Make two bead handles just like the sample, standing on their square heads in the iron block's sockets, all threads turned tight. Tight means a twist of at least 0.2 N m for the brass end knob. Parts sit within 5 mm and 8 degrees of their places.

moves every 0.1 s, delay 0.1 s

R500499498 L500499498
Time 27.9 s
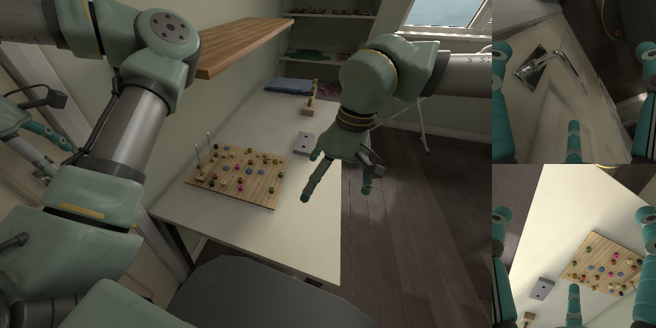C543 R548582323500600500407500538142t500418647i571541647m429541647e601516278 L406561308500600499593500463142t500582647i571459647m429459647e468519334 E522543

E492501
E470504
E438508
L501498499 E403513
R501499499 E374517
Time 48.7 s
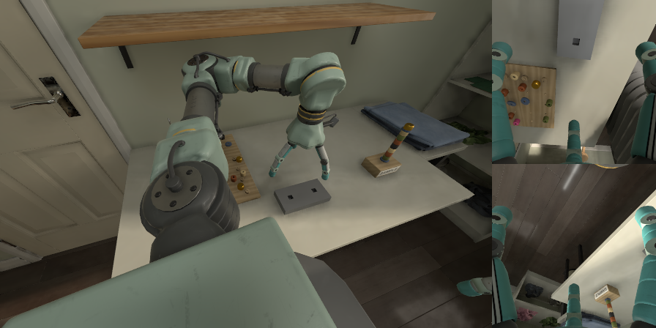C546 R601581261499600500462500593142t500418647i571541647m429541647e607515191 L536597343500600500583500444142t500582647i571459647m429459647e472546370 E567546

Le500484498
Le500484498
Le499483498
Le501482497
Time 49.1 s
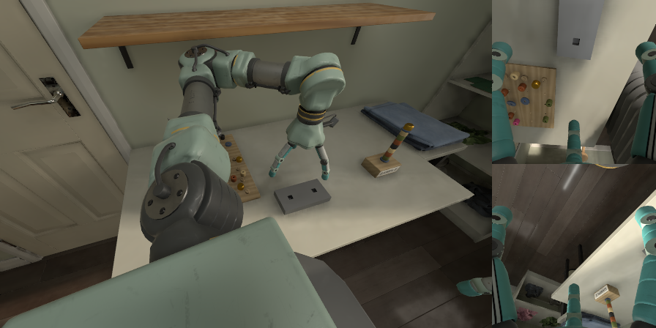C546 R601581261500600500462500593142t500418647i571541647m429541647e607515191 L536597343500600499583500444142t500582647i571459647m429459647e471543370 E567546

Le500481497
L499499498500500500500
hold
L499499499
L499499499
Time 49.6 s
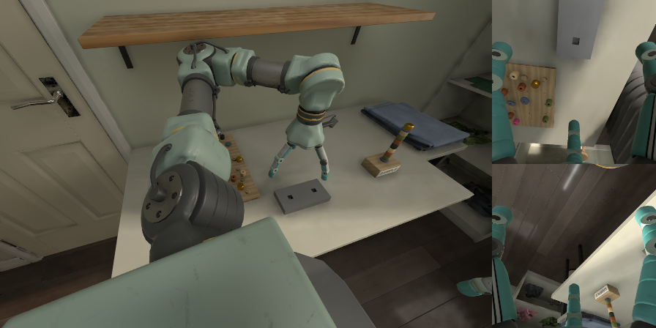C546 R601581261500600500462500593142t500418647i571541647m429541647e606515191 L536598343500600499583500444142t500582647i571459647m429459647e471541370 E567546

hold
R499501499 L499500499
R499506499e500509502 L499506499e502506500
R500515499e500517502 L500514499e502515500
R500522498e500525502 L500522499e502523500
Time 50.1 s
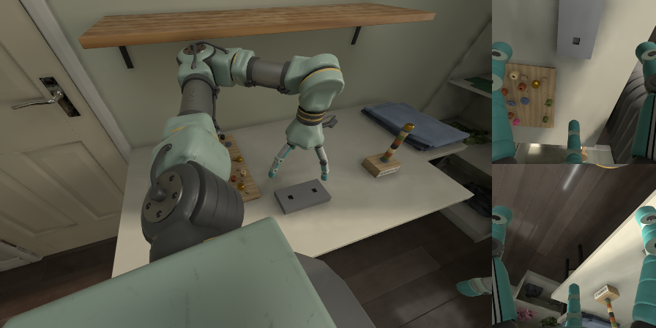C546 R602581261500600500462500593142t500418647i571541647m429541647e607515191 L536598343500600499583500444142t500582647i571459647m429459647e471542370 E567546

R500524498e500527501 L500523499e503525500
R499519499e500521501 L499519499e502521500
R499510499 L499510498
hold
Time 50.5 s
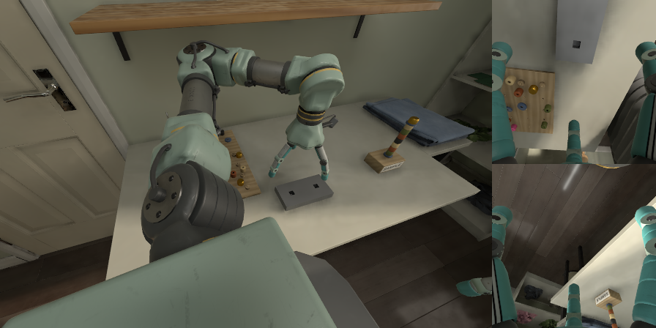C546 R602581261499600500462500593142t500418647i571541647m429541647e607515191 L536598343499600499583500444142t500582647i571459647m429459647e471541370 E567546

hold
hold
hold
hold
Le502505501
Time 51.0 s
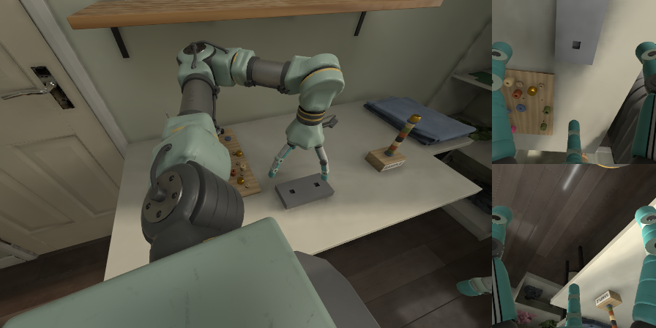C546 R602581261500600500462500593142t500418647i571541647m429541647e607515191 L536598343500600499583500444142t500582647i571459647m429459647e471541370 E567546

Le504509501
hold
Le503514502
hold
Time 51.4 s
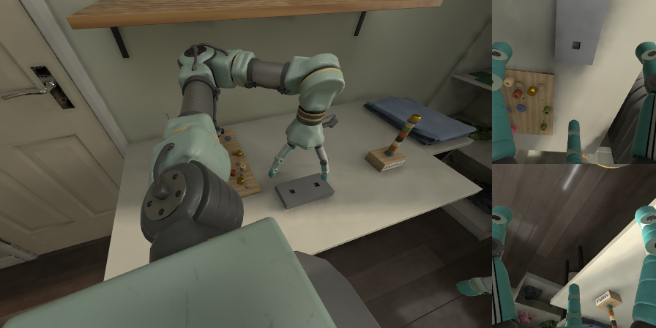C546 R601581261500600500462500593142t500418647i571541647m429541647e607515191 L536598343499600499583500444142t500582647i571459647m429459647e471544370 E567546

Le503514502
hold
Le504509501
hold
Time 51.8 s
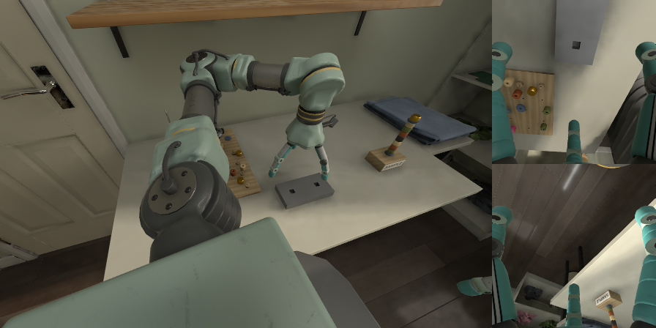C546 R601581261500600500462500593142t500418647i571541647m429541647e607515191 L536597343500600499583500444142t500582647i571459647m429459647e472547370 E567546

hold
hold
hold
hold
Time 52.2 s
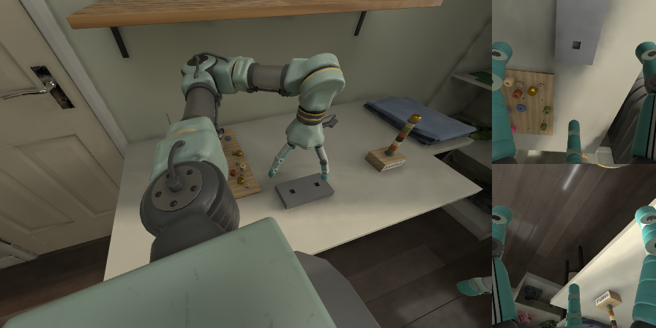C546 R601581261500600500462500593142t500418647i571541647m429541647e607515191 L536598343500600499583500444142t500582647i571459647m429459647e472548370 E567546

L490500507t500497500i498501500m502501500
L479501516t500489500i490506500m510505500
L464503528t500488500i490506500m510506500
L452504537t500490500i491505500m509506500
L443505544t500493500i491505500m509506500
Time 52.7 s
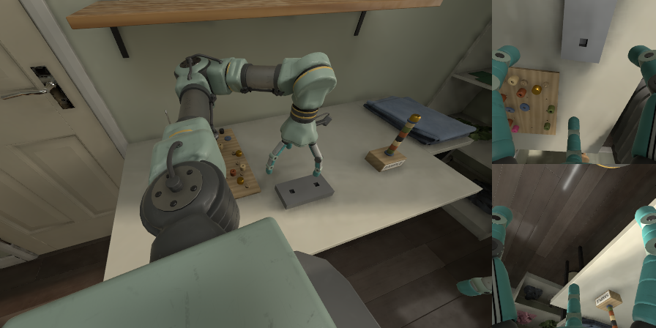C546 R601581261499600500462500593142t500418647i571541647m429541647e606515191 L531598347500600499583500444128t500572647i562464647m438464647e466549370 E567546

L439505547t500495500i490506500m510505500
L438505548t500495500i491505500m510505500
L438505549501501500500t500494500i491505500m510505500
L438505549t500493500i490506500m510506500
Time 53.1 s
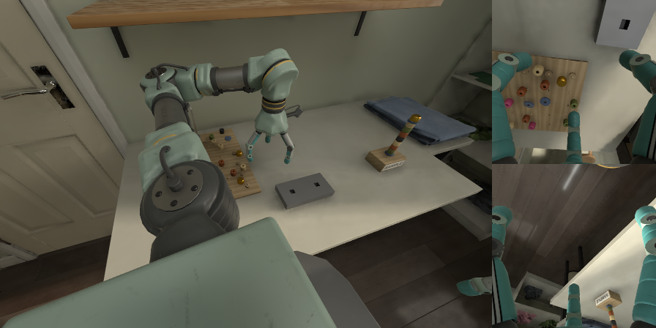C546 R602581261500600500462500593142t500418647i571541647m429541647e607515191 L515600361500600499583499444106t500564647i552470647m449470647e446553363 E567546

L437506549t500492500i490506500m510506500e455505472
L437505549t500492500i490506500m510506500e461503474
L437506549t500492500i490506500m510506500e467502476
L437505549t500492500i490506500m511506500e472497479
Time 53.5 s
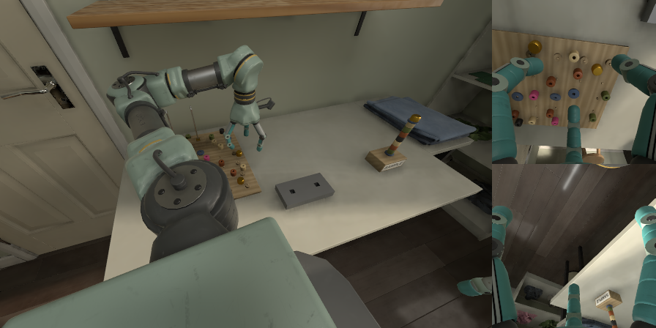C546 R602581261499600500462500593142t500418647i571541647m429541647e607515191 L496602376500600499583499444082t500555647i540477647m460477647e430555355 E567546

L437506549t500491500i489506500m511506500e478496482
L437505548t500489500i489506500m511507500e483495486
L437505547t500488500i489506500m511507500e487496489
L439505543t500487500i495503500m505503500e491496492
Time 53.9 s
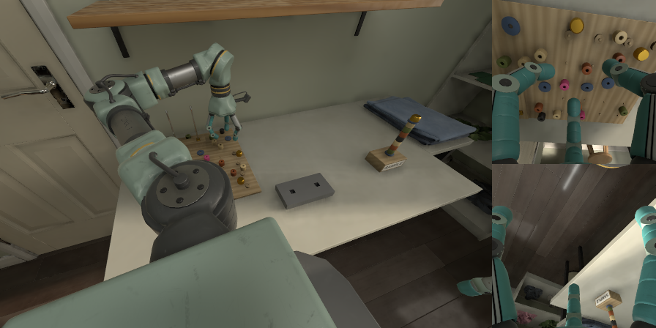C546 R602581261500600500462500593142t500418647i571541647m429541647e607515191 L478604391500600499583499444055t500543647i528484647m473484647e422554348 E567546

L443504538t500487499i495503499m505503499e495496495
L453503531t500487499
L464502523t500493497i488507495m512507495
L477501514t500498500i498501500m501500500
